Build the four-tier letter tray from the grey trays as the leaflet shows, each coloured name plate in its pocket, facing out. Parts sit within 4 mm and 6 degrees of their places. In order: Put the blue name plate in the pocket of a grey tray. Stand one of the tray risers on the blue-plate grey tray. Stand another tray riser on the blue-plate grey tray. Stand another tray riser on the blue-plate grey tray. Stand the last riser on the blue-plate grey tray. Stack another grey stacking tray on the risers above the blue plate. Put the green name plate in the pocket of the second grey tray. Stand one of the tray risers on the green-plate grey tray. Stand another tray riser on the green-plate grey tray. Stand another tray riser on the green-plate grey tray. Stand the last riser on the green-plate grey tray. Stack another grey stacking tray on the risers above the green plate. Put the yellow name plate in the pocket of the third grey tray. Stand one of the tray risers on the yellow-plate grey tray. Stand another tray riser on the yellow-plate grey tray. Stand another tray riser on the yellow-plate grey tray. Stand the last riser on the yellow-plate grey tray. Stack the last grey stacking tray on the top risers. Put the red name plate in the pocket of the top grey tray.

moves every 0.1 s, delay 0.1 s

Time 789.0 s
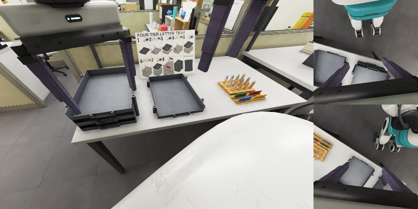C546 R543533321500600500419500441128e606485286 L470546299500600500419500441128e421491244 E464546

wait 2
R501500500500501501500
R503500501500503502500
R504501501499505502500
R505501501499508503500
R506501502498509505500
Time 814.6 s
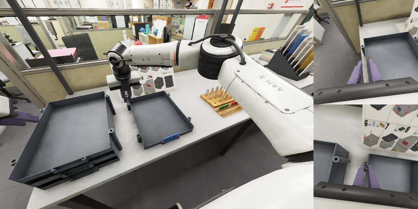C541 R460593365488595528592500539014e538522319 L387574313477581554592500539028e373516207 E479541

hold
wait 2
R497501507
R495503513
R495505511
R497505507
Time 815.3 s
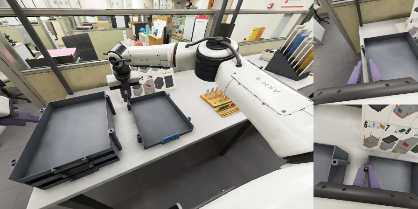C541 R459594368488595528592500539014e536523319 L387574313477581554592500539028e373516207 E479541

R499506503
R500508501
R499510500
R500510500
R500506500
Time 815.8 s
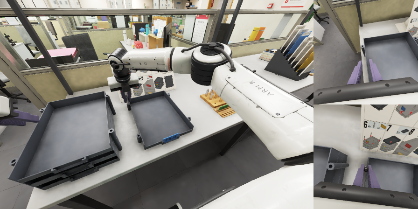C541 R458598370488595528592500539014e534526318 L387574313477581554592500539028e373516207 E479541

R500502500
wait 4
R500500500500500500514
hold
hold
hold
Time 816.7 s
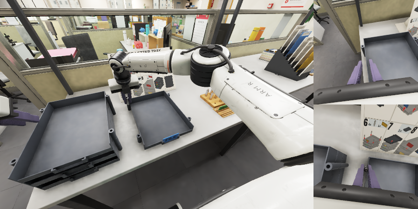C541 R458599370488595529592500539021e534527319 L387574313477581554592500539028e372516207 E479541

hold
R500500500
R500499499
R503494493
R507489486
R513485484
R519485485
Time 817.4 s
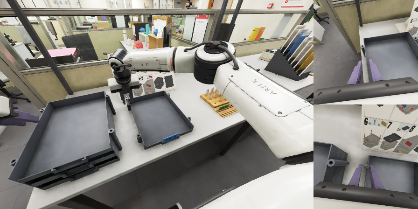C541 R460597367488595529592500539028e537524319 L387574313477581554592500539028e373516207 E479541

R532487494
R546491504e545488503
R557493509
R561493509
R562494509
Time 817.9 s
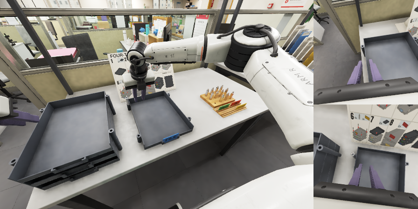C541 R480591365487595529592500539028e559517321 L387574313477581554592500539028e373516207 E479541

R563495510
R563496510
R562497510e547503484
R562498510e545504481
R562499510e542508480
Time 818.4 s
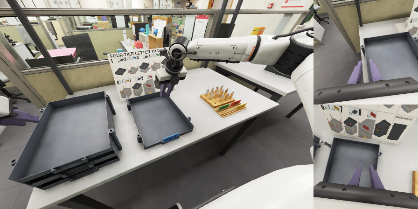C541 R515588371487595529592500539028e589518315 L387574313477581554592500539028e372516207 E479541

R563499510e538510479
R563499510e534510478
R562500510
R562500510
R563501510
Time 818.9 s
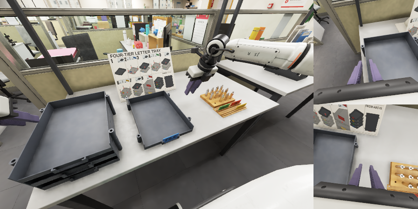C541 R550587376487595529592500539028e610524303 L387574313477581554592500539028e373516207 E479541

R563502510
R562503509
R561504509
R557507509
R551512508
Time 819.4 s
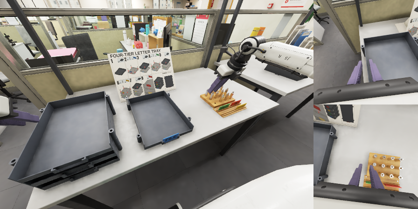C541 R584588382487595528592501539028e621530293 L387574313477581554592500539028e372516207 E479541

R537519506
R523524504
R510527502e500502500
R502528501e499500502
R500521501e499501502
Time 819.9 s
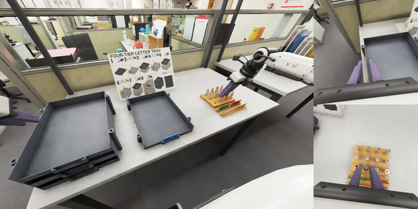C541 R602600384488595528592500539028e622533291 L387574313477581554592500539028e372516207 E479541

R500514500e500502500
R500506500e500502501
hold
hold
hold
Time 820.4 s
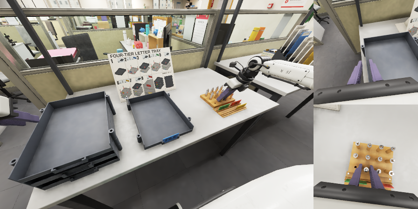C541 R602606385488595528592500539028e622534292 L387574313477581554592500539028e373516207 E479541

hold
R500500500500500500472
hold
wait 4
R500496500
R499490499
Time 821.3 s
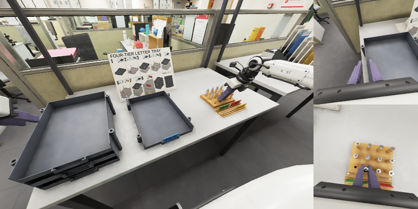C541 R602606385488595528592500539014e622534292 L387574313477581554592500539028e372516207 E479541

R493487496
R482488489
R467489481500499500500
R455488474
R448488469499499500500
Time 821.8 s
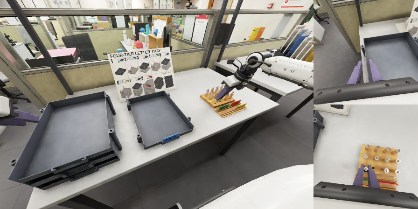C541 R591600378488595529592499540014e624534288 L387574313477581554592500539028e372516207 E479541

R445489467499498501500
R444490467499498501500
R444491467
R444493466499498501500e491491512
R444494466e487486516
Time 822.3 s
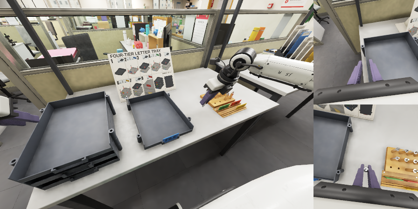C541 R561594360488595529591499541014e624533288 L387574313477581554592500539028e373516207 E479541

R443495467
R444497467499498500500
R444497466
R444497466e466481529
R443498467500498501500e460479529
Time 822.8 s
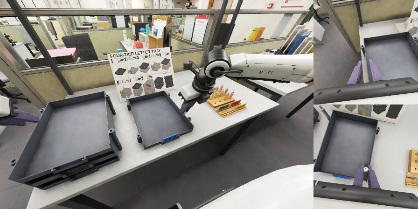C541 R530591341487595528590499544014e613525300 L387574313477581554592500539028e372516207 E479541

R443498467e453480528
R444498467e447481526
R445497467499499501500e443482521
R447496468499498501500
R450495470
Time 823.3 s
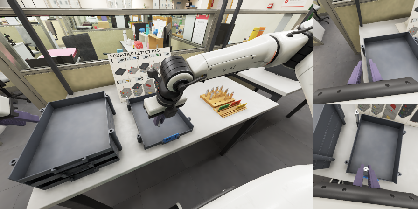C541 R499590323486595528589500546014e585514315 L387574313477581554592500539028e373516208 E479541

R459497476500499501500
R472502483
R484507491
R493511497
R498511499
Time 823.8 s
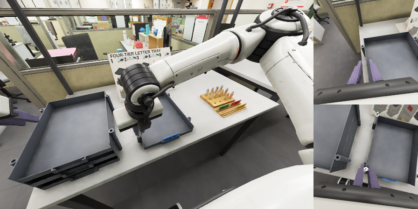C541 R483591313485595527588500547014e562511319 L387574313477581554592500539028e373516207 E479541

R500505500
hold
hold
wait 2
R497501506
R494502512
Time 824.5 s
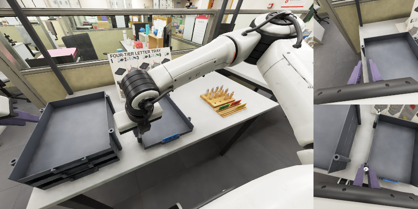C541 R483593313485595527588500547014e562512319 L387574313477581554592500539028e373516207 E479541

R495504510
R497506506e498500500
R498507503
R499507501
R500509500
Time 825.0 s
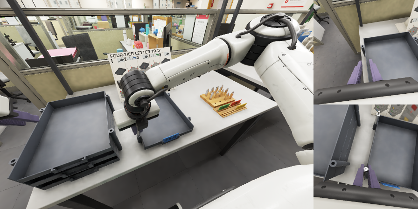C541 R480596317485595527588500547014e560513320 L387574313477581554592500539028e373516207 E479541

R500510500
R500506500
hold
hold
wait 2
R500500500500500500514
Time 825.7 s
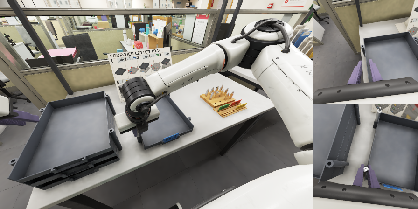C541 R480599317485595527588500547014e560515320 L387574313477581554592500539028e373516207 E479541

hold
hold
hold
R502497496
R505492490
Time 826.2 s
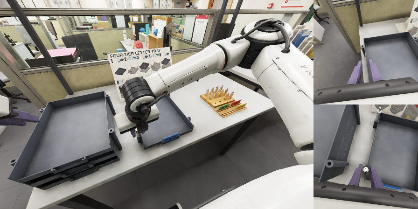C541 R480599317485595527588500547028e560515320 L387574313477581554592500539028e373516207 E479541

R512486485
R519481481
R526481484
R530485493
R536490506499501499500
